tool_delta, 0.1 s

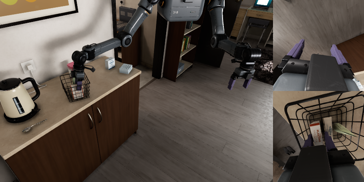R -374 688 979, -18 98 -8, -44 0 90, 42. L 627 604 892, 0 100 0, -98 0 -19, 94. Base. Camera 776, 1 59 81, 100 -2 0

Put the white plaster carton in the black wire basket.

R505500470501503500500 L500500500 B500500500
